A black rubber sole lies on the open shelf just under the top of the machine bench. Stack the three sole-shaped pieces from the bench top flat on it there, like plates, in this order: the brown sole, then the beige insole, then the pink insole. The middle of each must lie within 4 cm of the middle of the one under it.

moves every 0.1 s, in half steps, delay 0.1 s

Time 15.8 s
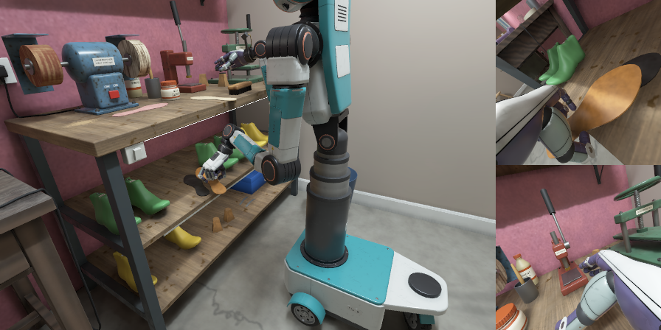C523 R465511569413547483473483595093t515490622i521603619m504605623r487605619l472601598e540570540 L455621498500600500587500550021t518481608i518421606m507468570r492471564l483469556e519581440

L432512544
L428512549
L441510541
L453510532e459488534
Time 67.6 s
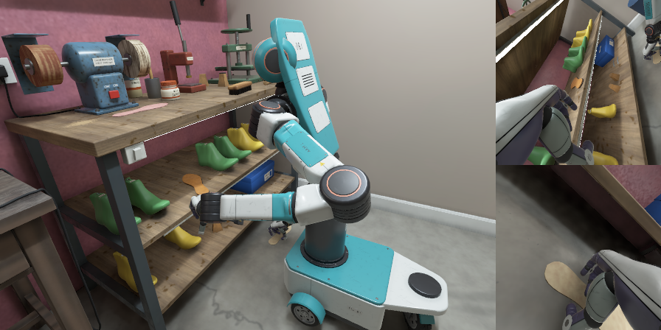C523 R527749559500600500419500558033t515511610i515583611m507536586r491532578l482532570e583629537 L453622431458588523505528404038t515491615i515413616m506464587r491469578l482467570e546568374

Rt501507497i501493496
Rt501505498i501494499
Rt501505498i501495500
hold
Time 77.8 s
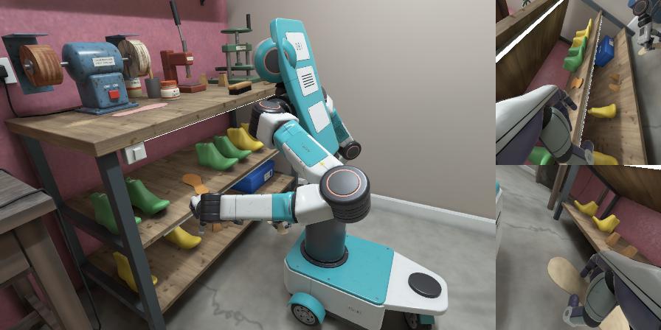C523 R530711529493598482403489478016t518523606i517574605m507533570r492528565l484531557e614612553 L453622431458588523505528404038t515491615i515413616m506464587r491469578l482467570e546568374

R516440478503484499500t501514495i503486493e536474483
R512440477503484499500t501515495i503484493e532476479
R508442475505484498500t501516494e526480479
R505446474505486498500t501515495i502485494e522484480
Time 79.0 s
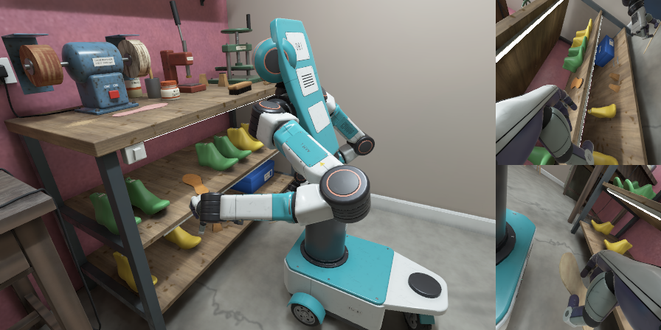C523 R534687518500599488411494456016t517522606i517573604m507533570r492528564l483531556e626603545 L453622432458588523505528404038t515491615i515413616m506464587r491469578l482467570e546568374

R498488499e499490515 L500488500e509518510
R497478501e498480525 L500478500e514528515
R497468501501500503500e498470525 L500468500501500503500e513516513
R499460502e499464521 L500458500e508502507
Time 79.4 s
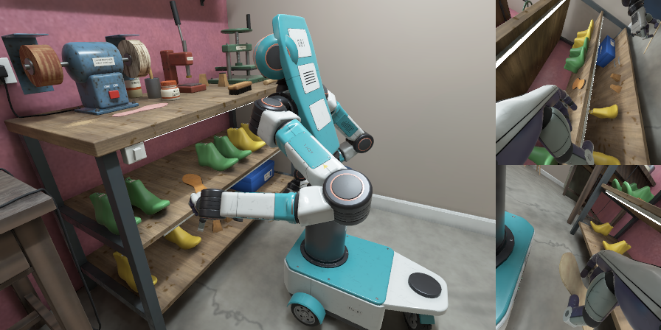C523 R533683519499599488411494456016t517522606i517573604m507533570r492528564l483531556e625601547 L453619432457587524505528404038t515491615i515413616m506464587r491469578l482467570e548572376

R500450500e502460520 L500448500e505494504
R500444500e502458518 L500444500e502488501
R500450500e502460513 L500452500e501484498
R500458500e501462511 L500458500e499480496
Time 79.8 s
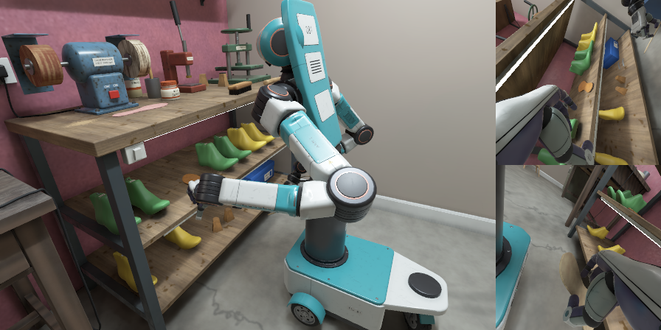C523 R533672519499599488411494456016t517522606i517573604m507533570r492528564l483531556e626593552 L453607432457587524505529404038t515491615i515413616m506464587r491469578l482467570e549571377

R500460500e499464510 L500460500e499478496
R500458500e501462511 L500458500e499478496
R500458500e501462511 L500456500e499478496
R500460500e499462508 L503460499e499476496
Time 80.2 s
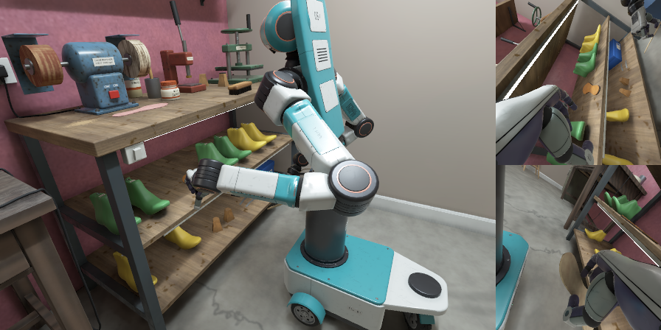C523 R533663519499599488411493456016t517522606i517573604m507533570r492528564l483531556e626584554 L453598432457587524505529404038t515491615i515413616m506464587r491469578l482467570e549566376

R502460501t499508497e500462506 L503460499e499474496
R503458499e499462508 L500460500e498474495
R501462498e499464508 L500462500e497476497
R500462500e497464508 L500462500e497476497
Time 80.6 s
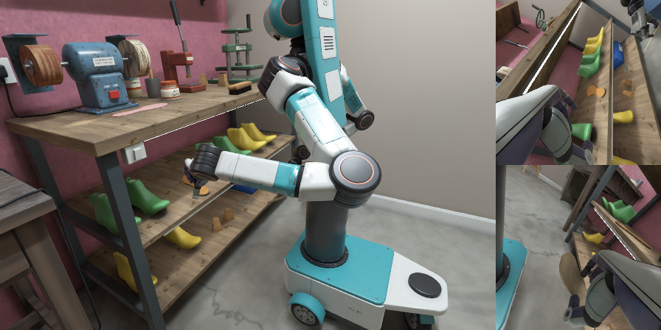C523 R533654519499599488411494456016t516522605i517574604m507533570r492528564l483531556e626576556 L453589432457587524505529404038t515491615i515413616m506464587r491469578l482467570e549560375

R500462500e497462508 L500462500e497474497
R500458500e499460508 L500458500e497472497
R501458498e499460508 L500460500e497472497
R503460499e499460508 L500460500e497472497
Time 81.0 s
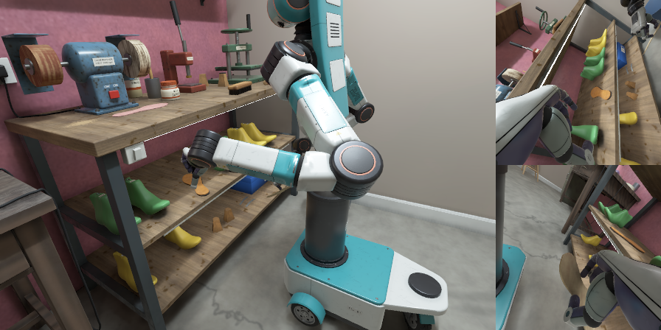C523 R533645519499599488411493456016t516522605i517574604m507533570r492528564l483531556e626568557 L453580432457587524505529404038t515491615i515413616m506464587r491469578l482467570e548555374

R502462501e497460509 L500462500499500497500e497472497
R503468499499500497500e495462509 L502468501e498472499
R501476498e491468507 L501478498e502476501
R501488498e493482508 L501490498
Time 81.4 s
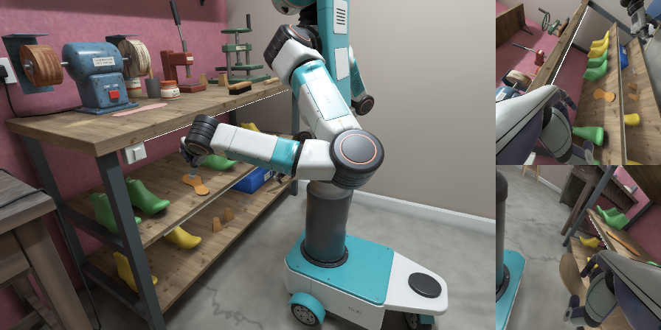C523 R534638518500599488411494456016t516522605i517574604m507533570r492528564l483531556e625559559 L453573432458587523505528404038t515491615i515413616m506464587r491469578l482467570e547549374

Re497494508
hold
R500496500
hold
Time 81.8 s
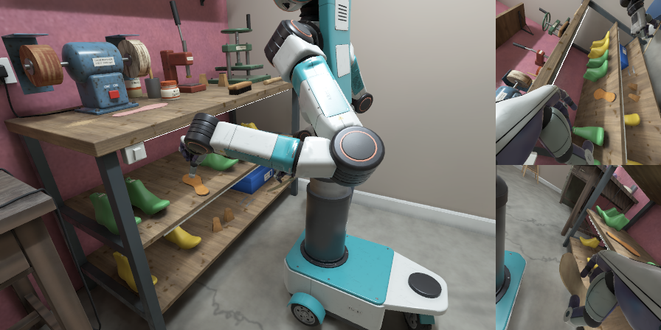C523 R534637518500599488411494456016t516522605i517574604m507533570r492528564l483531556e624557560 L453573431458588523505528404038t515491615i515413616m506464587r491469578l482467570e547547374

hold
R498496499
R493490495
R487478489501500498500
R478468484503498497500
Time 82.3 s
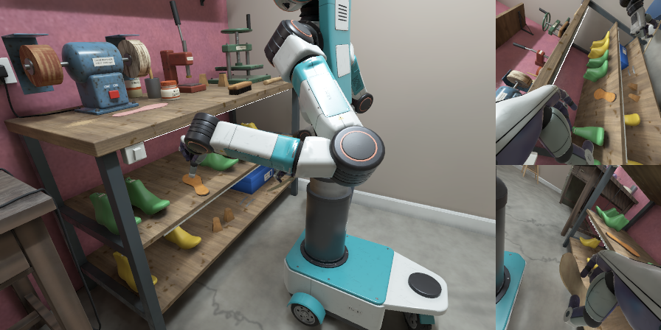C523 R533637518500599488411494456016t516522605i517574604m507533570r492528564l483531556e624557560 L453573431458588523505528404038t515491615i515413616m506464587r491469578l482467570e547547374

R469454474506498496500
R462444468508498496500
R457436466510496497500
R453436465511496498500
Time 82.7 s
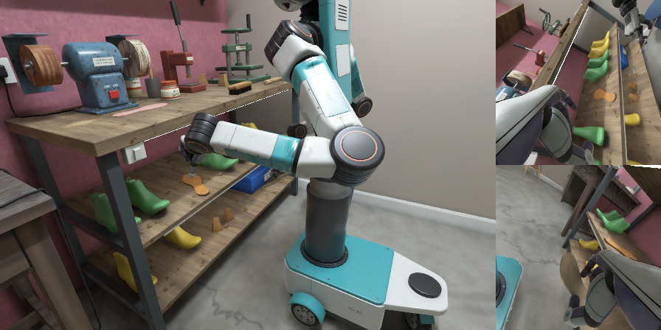C523 R528629514502600490411498455016t516522605i517574604m507533570r492528564l483531556e621561555 L453573431458588523505528404038t515491615i515413616m506464587r491469578l482467570e547547374

R451436464511496499500t501508497
R451438464512494502500t501508498
R450440466516494503500
R449442465517494506500
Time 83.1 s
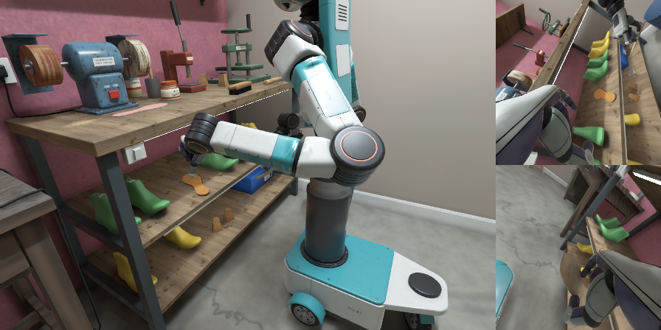C523 R516613505503600500413503451016t517522605i517574604m507533570r492528564l483531556e611570547 L453573431458588523505528404038t515491615i515413616m506464587r491469578l482467570e547547374

R445446464518494508500
R442448465520494509500
R437454468522494510500
R434460471523494512500
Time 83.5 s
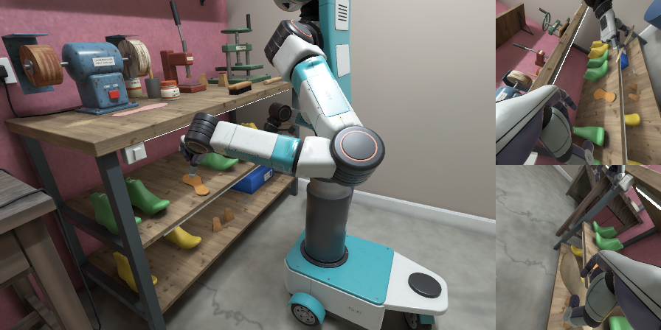C523 R504601498497599514415505448016t517522606i517573604m507533570r492528564l483531556e595578538 L453573431458588523505528404038t515491615i515413616m506464587r491469578l482467570e547547374

R429466471523494514500
R426474475523496514500
R424482476522498516500
R422490480520500515500
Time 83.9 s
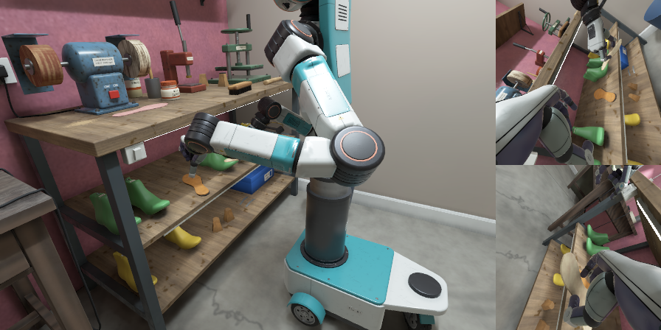C523 R488594493487594531416506446016t517522606i517573604m507533570r492528564l483531556e576581530 L453573431458588523505528404038t515491615i515413616m506464587r491469578l482467570e547547374

R420498481516500514500
R420506481514500513500t501510496i502490496
R421514483511502512500t501512496i502489496
R423522484507502511500t501513496i502487495e441486501
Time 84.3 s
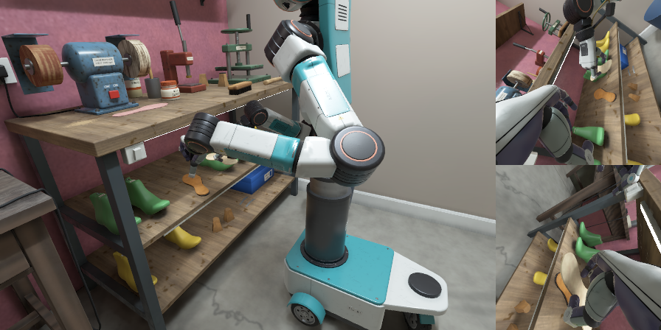C523 R470593489478587544415505447016t517522606i517573604m507533570r492528564l483531556e562579524 L453573431458588523505528404038t515491615i515413616m506464587r491469578l482467570e547547374

R433524485501502509500t501515495i503485494e438482519
R446522490498504506500t501516494i503484493e446482522
R464516494497502503500e462484519
R479510495497500503500e476490515
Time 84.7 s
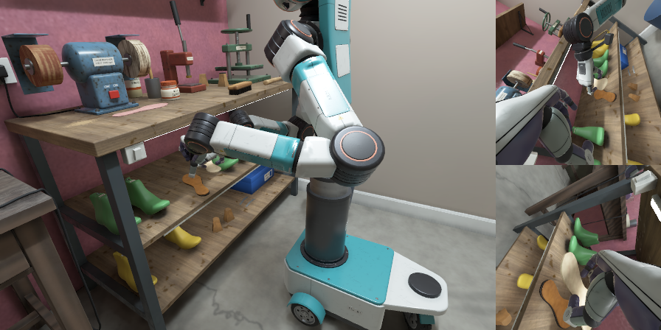C523 R455598486474584547414502449016t517522606i517574605m507533570r492528564l483531556e549576526 L453573431458588523505528404038t515491615i515413616m506464587r491469578l482467570e547547374

R490506499e488494511
Rt500511496i502488495e496498505
R500500500498500499500t500507497i501492497l501500500
hold
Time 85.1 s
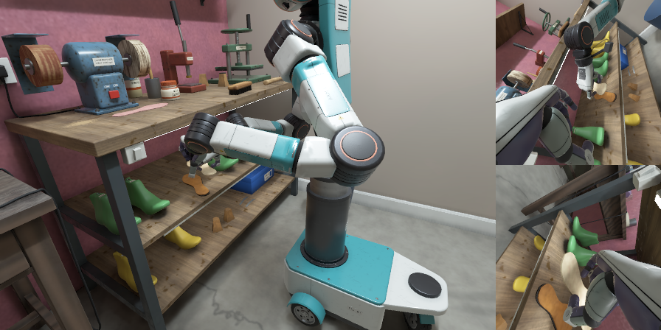C523 R452600485473584546414500449015t517523606i517574605m507533570r492528564l483531556e546574528 L453573431458588523505528404038t515491615i515413616m506464587r491469578l482467570e547547374

hold
R497502508l500500501e494496513
R489508519e483490532
R483518532502502501500e483488537
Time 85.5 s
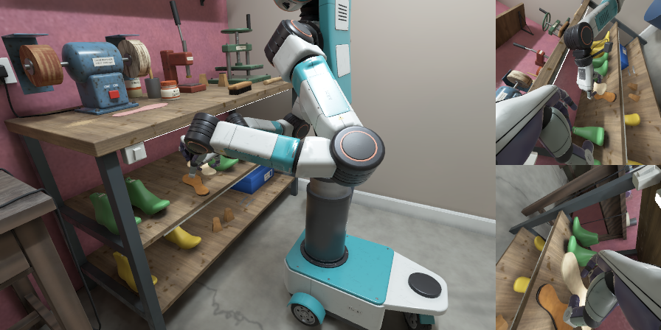C523 R451600485473585546414500449016t517522605i517574605m507533570r492528564l483531556e545574529 L453573431458588523505528404038t515491615i515413616m506464587r491469578l482467570e547547374

R477524541e491492531
R475528542501500503500e496494524
R474534546
R474534544
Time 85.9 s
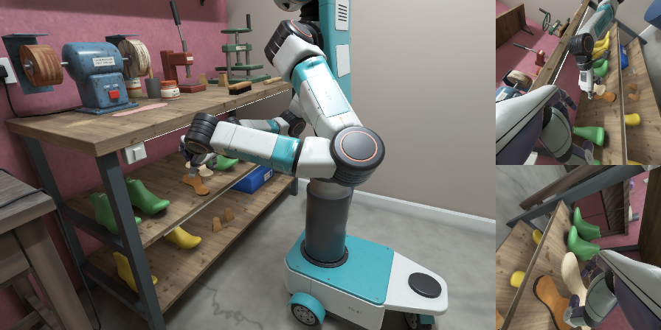C523 R447605494473584547413500450016t517522605i517574605m507533570r492528564l483531556e543572536 L453573431458588523505528404038t515491615i515413616m506464587r491469578l482467570e547547374

R477534541502502501500
R479534535
R481534530501500503500
R485534525501500503500
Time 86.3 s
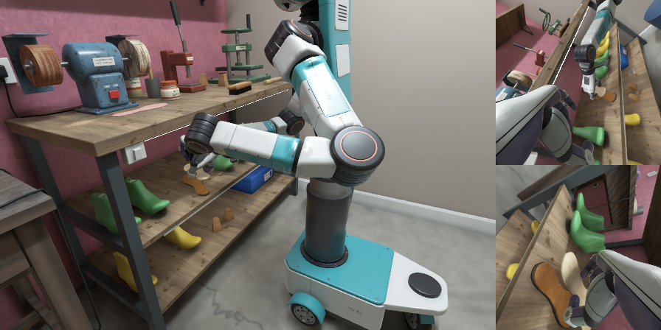C523 R441613502473584548413500451016t517522605i517574605m507533570r492528564l483531556e542571539 L453573431458588523505528404038t515491615i515413616m506464587r491469578l482467570e547547374

R489534519
R491532514502500501500
R495530509
R498524506501500503500
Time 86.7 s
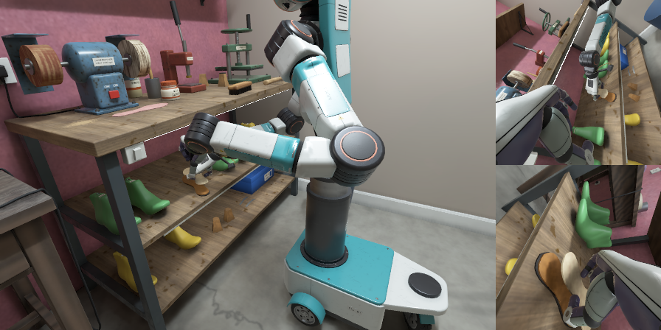C523 R438621507473583549413500451016t517522605i517574605m507533570r492528564l483531556e541571539 L453573431458588523505528404038t515491615i515413616m506464587r491469578l482467570e547547374

R501518503
R500516500502502501500
R500518500
R500518500
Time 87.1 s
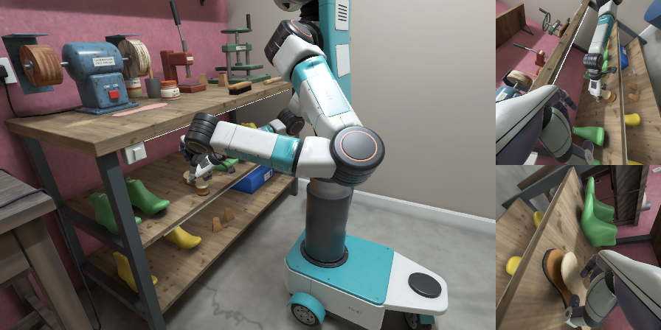C523 R438626508472582550412500452016t517522605i517574605m507533570r492528564l483531556e542571537 L453573431458588523505528404038t515491615i515413616m506464587r491469578l482467570e547547374

R500514500
R501510498
R501508498
R500506500
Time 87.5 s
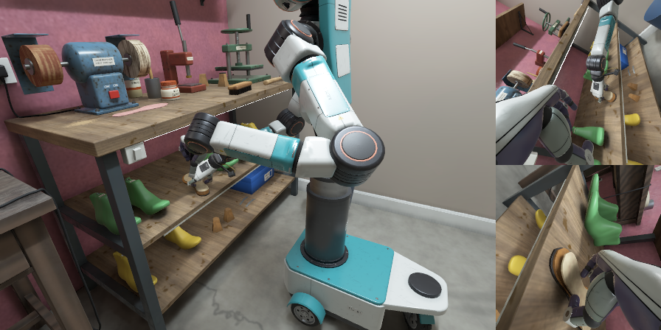C523 R438629508473582551412500452016t517522605i517574605m507533570r492528564l483531556e542571536 L453573431458588523505528404038t515491615i515413616m506464587r491469578l482467570e547547374

hold
R502500501
hold
hold
R500500500
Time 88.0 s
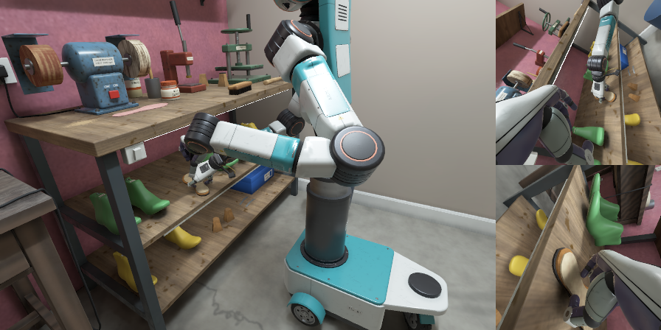C523 R438630508472582550412500452016t517522605i517574605m507533570r492528564l483531556e542571535 L453573431458588523505528404038t515491615i515413616m506464587r491469578l482467570e547547374

R500502500
R500502500
hold
Rt500508498
Rt500510497i502490496
Rt500511497i502489496
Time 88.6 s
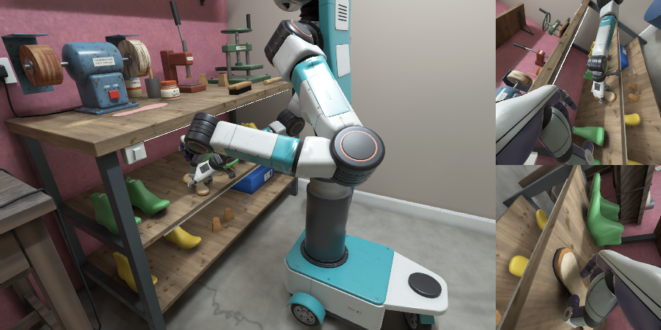C523 R438630508472582550412500452016t517522605i517573604m507533570r492528564l483531556e542571535 L453573431458588523505528404038t515491615i515413616m506464587r491469578l482467570e547547374

Rt500505498i501495498
R500498500t500499500i500501500r500500499
Rr500500501
Rr499500500
R500496500r500500499
R500494500t500499501i500501500r500500499
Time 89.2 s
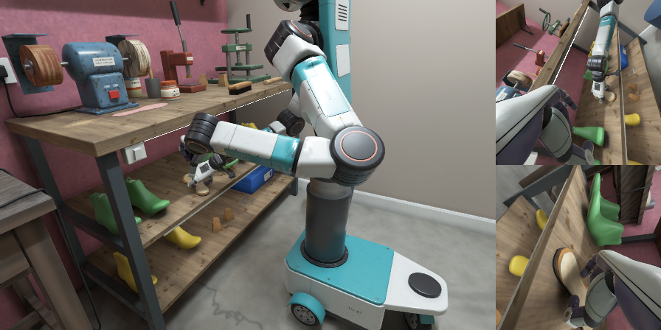C523 R438630508473582550412500452017t517521605i517574604m507533570r492528564l483531556e542571535 L453573431458588523505528404038t515491615i515413616m506464587r491469578l482467570e547547374

R500494500t499495502i499505501m500501506r500500503l500500502
Rt499494502i499505504m500502509r499501506l500500508
R504488495t499497500i499503500m500502509l500500506
R508470488t499498500i499503502m500502508r499502509l500501509e502498511
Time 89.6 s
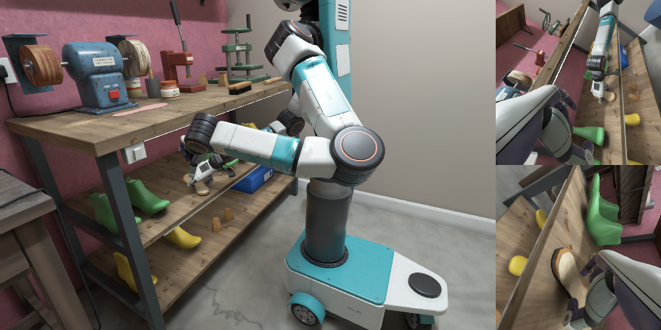C523 R438629508473582550412500452023t516517607i516578606m507533575r492528567l483531559e542571535 L453573431458588523505528404038t515491615i515413616m506464587r491469578l482467570e547547374

R528462474t499496503i499504505m499502507l500501505
R555462458t499492508i499508510m499501506r500502504l500501504
R573466447t500494507i500505508m500501504r500501502l500501502
R577464444t500497504i500503504r500501502l500501502
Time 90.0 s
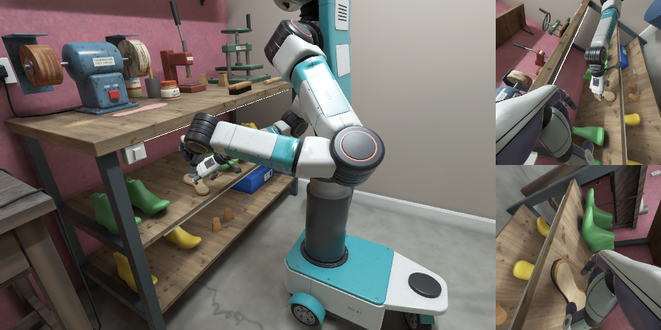C523 R447621501472582550412500452035t515511612i515585614m506536585r491531576l482532567e546573537 L453573431458588523505528404038t515491615i515413616m506464587r491469578l482467570e547547374

R557474458t500499502l500501502
R525488483l500500503
hold
hold
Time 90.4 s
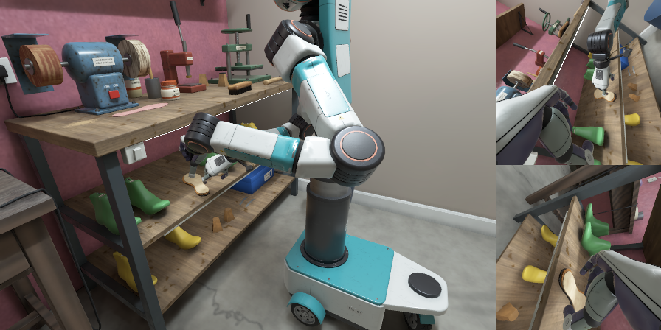C523 R456617494472582550412500452037t515509615i515587616m507536586r491532578l482532569e554576534 L453573431458588523505528404038t515491615i515413616m506464587r491469578l482467570e547547374

R503498503497498501500 L500494500
R519494519492496506500 L496472499504494495500t500498498i500502498
R539490541485494512500e558500565 L492444497506488489500t500494500i500506500m500501499r500501498l501500500
R559486563479494518500e589494590 L488420498506486487500t500499498i500501498m501500500r500500499l500500501
